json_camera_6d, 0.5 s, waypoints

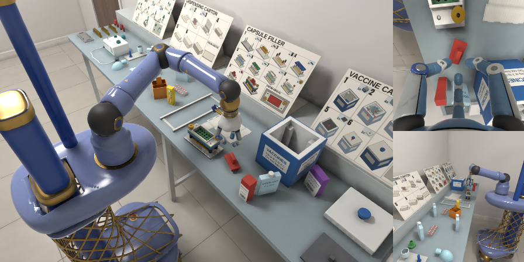R 137 39 1070, 10 69 71, 99 -17 3, 30, tips 0 -23 146, 19 11 146, -20 11 146. Base. Camera 906, 0 -72 -69
{"arm": {"position": [0.137, 0.039, 1.070], "rotation": [-0.137, -0.701, 0.700, 0.986, -0.167, 0.025], "gripper": 0.030, "thumb": [0.000, -0.023, 0.146], "index": [0.019, 0.011, 0.146], "middle": [-0.020, 0.011, 0.146]}, "base": [0.000, 0.000, 0.000]}

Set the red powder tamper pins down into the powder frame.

{"arm": {"position": [0.144, 0.051, 1.065], "rotation": [-0.669, -0.492, 0.557, 0.740, -0.514, 0.433], "gripper": 0.030, "thumb": [0.000, -0.023, 0.147], "index": [0.020, 0.011, 0.146], "middle": [-0.020, 0.011, 0.146]}, "base": [0.000, 0.000, 0.000]}
